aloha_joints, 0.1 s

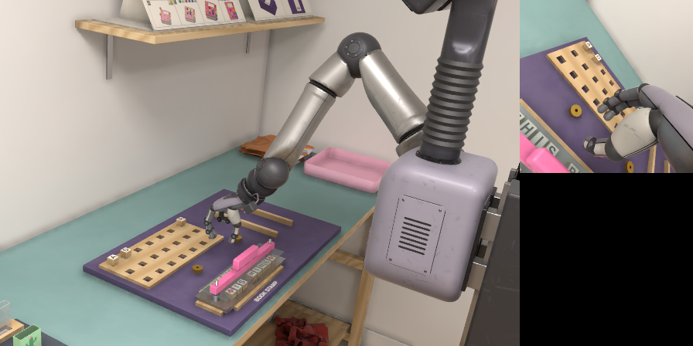R joints 134 18 17 121 39 30 -53, 483 -107 123, -1 0 -100, 100 4 -1, 35, tips 13 16 104, 20 63 105, 5 63 106, -8 34 56. Torso joints 810. Base. Camera -90 898 726, 41 -84 -36, -87 -48 11
[2.335, 0.315, 0.304, 2.116, 0.688, 0.515, -0.926, 0.43, 0.013, 0.016, 0.104, 0.020, 0.063, 0.105, 0.005, 0.063, 0.106, -0.008, 0.034, 0.056, 0.810, 0.000, 0.000, 0.000]

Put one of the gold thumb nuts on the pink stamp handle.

[2.166, 0.245, 0.327, 1.880, 0.675, 0.434, -0.952, 0.43, 0.013, 0.016, 0.104, 0.020, 0.063, 0.105, 0.005, 0.063, 0.106, -0.008, 0.034, 0.056, 0.810, 0.000, 0.000, 0.000]
